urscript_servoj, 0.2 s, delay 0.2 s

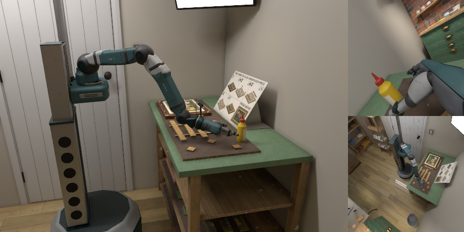R joints 39 74 78 -46 81, 679 -450 84, 95 0 -30, -2 -100 -4, 70, tips 15 -12 123, 16 103 125, 6 44 78. Torso joints 691. Base. Camera 77 -1502 562, 27 91 -32, 96 -30 -1
servoj([0.6752, 1.2906, 1.3579, -0.8100, 1.4192])
rq_move(68)
set_thumb([0.015, -0.012, 0.123])
set_index([0.016, 0.103, 0.125])
set_middle([0.006, 0.044, 0.078])
set_torso([0.691])
set_base([0.000, 0.000, 0.0000])

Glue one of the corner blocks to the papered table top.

servoj([0.6694, 1.2708, 1.3836, -0.7983, 1.3933])
rq_move(104)
set_thumb([0.015, 0.005, 0.125])
set_index([0.015, 0.091, 0.126])
set_middle([0.006, 0.044, 0.074])
set_base([0.000, 0.000, 0.0004])
